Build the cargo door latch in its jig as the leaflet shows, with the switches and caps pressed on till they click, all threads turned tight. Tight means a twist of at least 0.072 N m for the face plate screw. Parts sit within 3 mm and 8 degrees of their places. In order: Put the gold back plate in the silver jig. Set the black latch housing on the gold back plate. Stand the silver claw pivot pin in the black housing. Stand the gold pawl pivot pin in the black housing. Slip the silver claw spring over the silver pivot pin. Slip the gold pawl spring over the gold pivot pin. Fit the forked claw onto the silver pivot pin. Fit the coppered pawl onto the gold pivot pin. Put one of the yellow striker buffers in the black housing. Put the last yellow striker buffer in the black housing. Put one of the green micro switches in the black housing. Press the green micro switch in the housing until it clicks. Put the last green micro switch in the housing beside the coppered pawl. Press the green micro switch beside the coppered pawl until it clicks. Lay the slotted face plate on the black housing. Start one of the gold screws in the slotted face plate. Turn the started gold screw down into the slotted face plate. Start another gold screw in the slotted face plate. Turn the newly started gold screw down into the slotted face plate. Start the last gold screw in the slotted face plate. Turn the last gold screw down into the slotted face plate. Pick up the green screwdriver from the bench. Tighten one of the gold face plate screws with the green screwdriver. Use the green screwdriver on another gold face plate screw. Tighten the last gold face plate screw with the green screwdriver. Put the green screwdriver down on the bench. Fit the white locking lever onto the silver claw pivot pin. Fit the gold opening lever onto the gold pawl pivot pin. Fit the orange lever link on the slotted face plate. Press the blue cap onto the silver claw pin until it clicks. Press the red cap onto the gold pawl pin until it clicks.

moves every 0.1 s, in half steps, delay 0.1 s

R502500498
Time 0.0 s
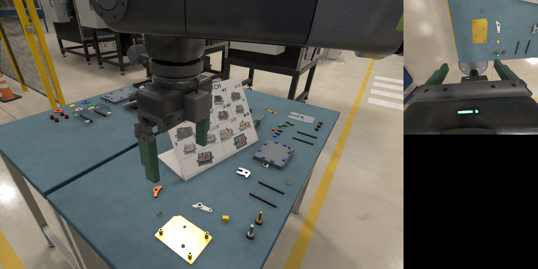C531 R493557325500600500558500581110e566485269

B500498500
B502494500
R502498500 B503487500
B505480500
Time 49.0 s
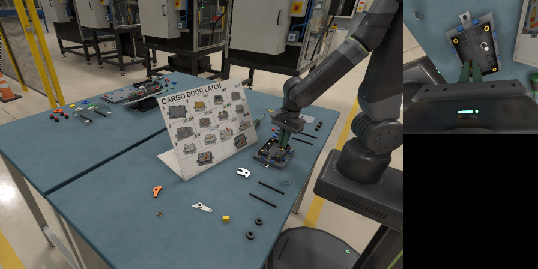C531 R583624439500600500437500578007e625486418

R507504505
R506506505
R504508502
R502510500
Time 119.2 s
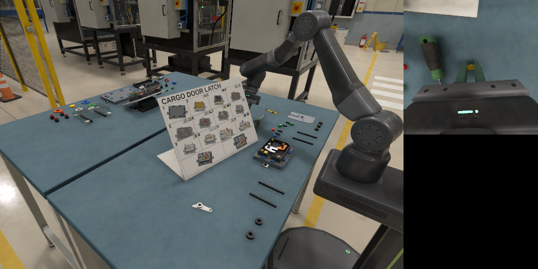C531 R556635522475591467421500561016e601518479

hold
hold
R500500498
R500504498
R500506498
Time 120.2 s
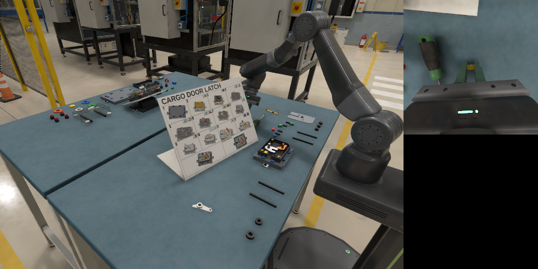C531 R556636522475591467420500561016e601519480

hold
hold
hold
hold
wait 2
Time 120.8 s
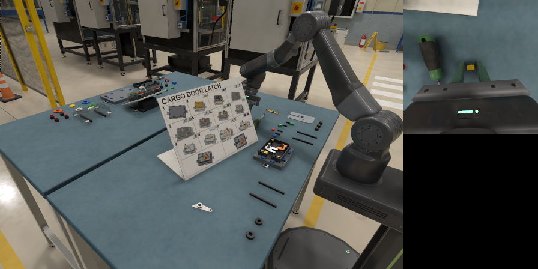C531 R556636522475591467420500561029e601519480

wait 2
R502472498
R500446498500504498500
R496442500505526494500
R491456505511550491497
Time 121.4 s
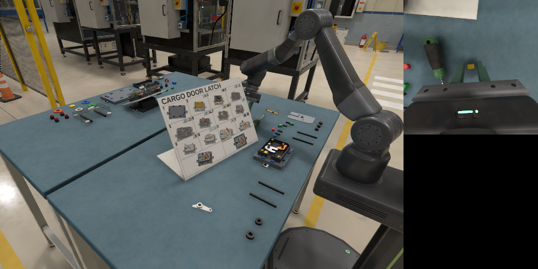C531 R557630522475591467421500562029e602516477

R491474507512566485500
R491490509512574481500
R493498509510578479500
R493498507507580477500
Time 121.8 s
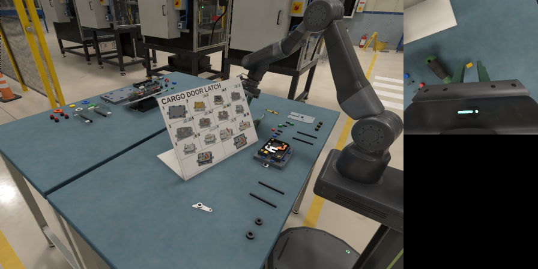C531 R555624524474596487458501591029e604508469

R495498506503580476500
R496500504499580478497
R498502502496576479500
R498506500496566481500
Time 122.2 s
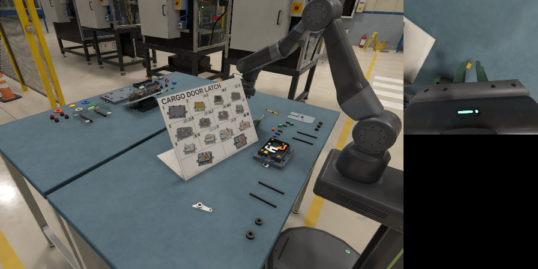C531 R553625526490600502524501597023e598509464

R498510498495550487500
R498512498495534491500
R500506500498516496500
hold
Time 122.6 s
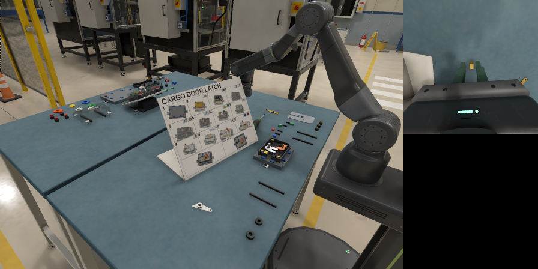C531 R552627526500600500555500584023e595512465

R502498496500500500500
hold
R500500498
hold
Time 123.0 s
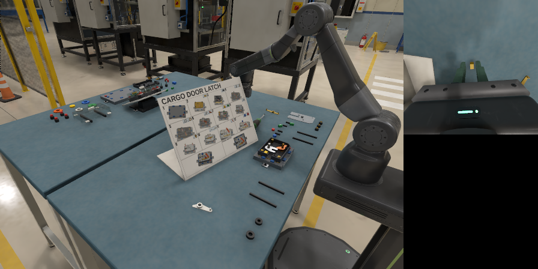C531 R553627526500600500555500583023e595512465

hold
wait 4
R517512490500506500500
R532526482500510500500
R526532485
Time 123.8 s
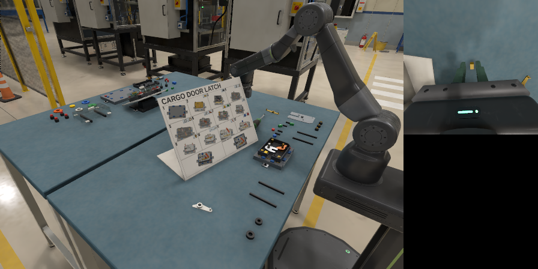C531 R555629525500600500558500582023e596511465

R513530493500502500500
R504520496500502500500
hold
hold
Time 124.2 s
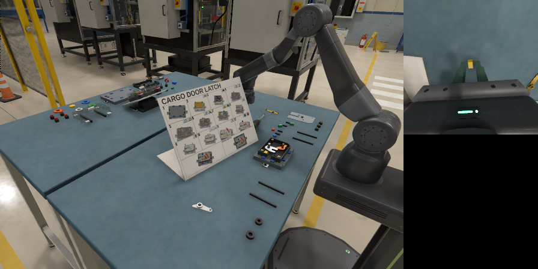C531 R557635523500600500560500580023e595513466

R502496498500500500477
hold
hold
hold
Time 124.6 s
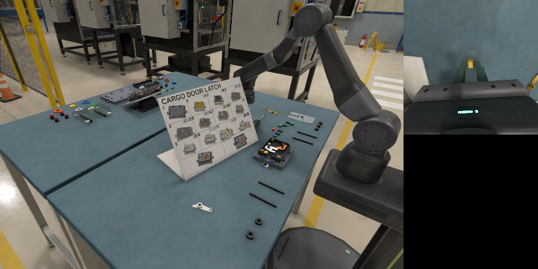C531 R557634523500600500560500580022e595513466

hold
hold
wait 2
R500472498
R500444498
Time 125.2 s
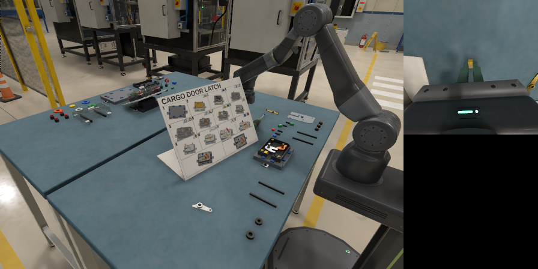C531 R557634523500600500560500580010e596512466

R507422491500494500500
R515418478500484500500
R534440446500462500500
R552468415500442500500
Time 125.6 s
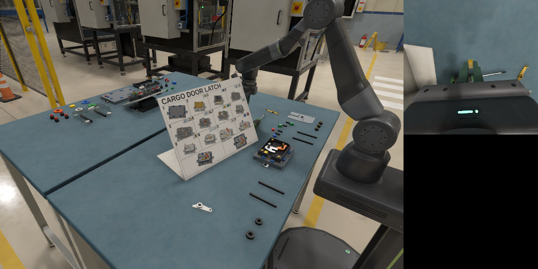C531 R560618520500600500552500586010e604502457

R560486400500432500500
R558496396500430500500
R547500391498434500500
R535500385498440498500
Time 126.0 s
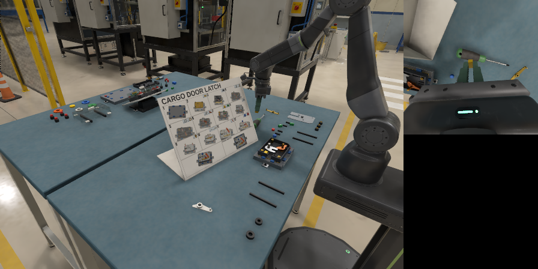C531 R572615498499600500503500600010e615492443

R520498381500446498500
R508498380500450500500
R498500379498456500500
R492500380498460500500
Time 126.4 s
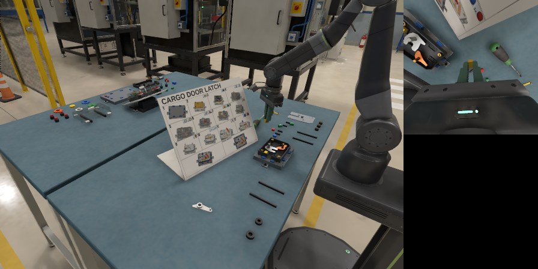C531 R576615472500600501463499593010e622487429

R488498380498460500500
R488498380498460502500
R488500380498462502500
R489502384498462500500
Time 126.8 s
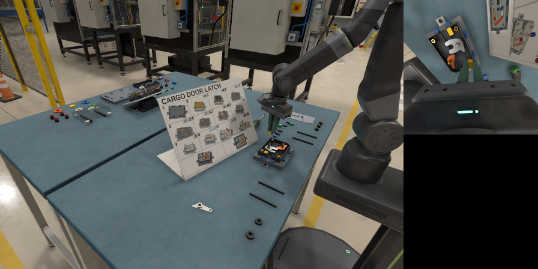C531 R574615445500600501436499577010e627485419

R489510398498468500500
R489520420498474500500
R493530453498484500500
R496532481
